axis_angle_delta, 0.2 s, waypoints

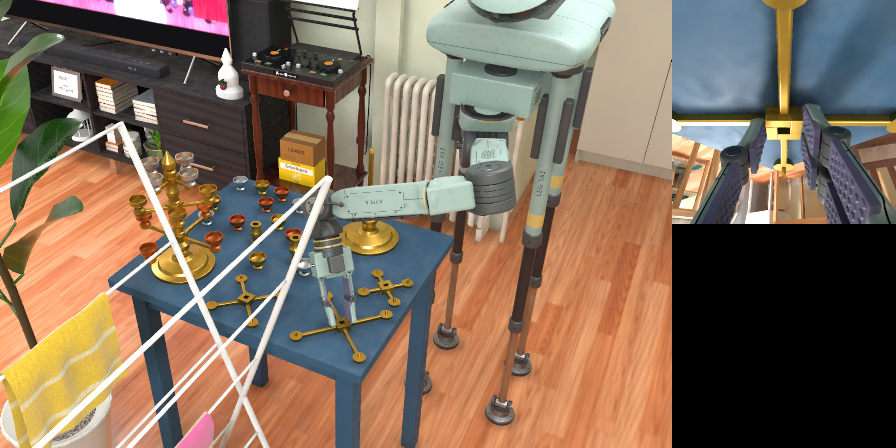R 745 -127 28, 36 39 -85, -73 68 0, 30. Base. Camera 1770 406 1044, -73 -39 -56, -47 88 0

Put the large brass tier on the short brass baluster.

position: -0.2 0.0 1.4; gripper: 0.1
base: 0.0 0.0 0.0
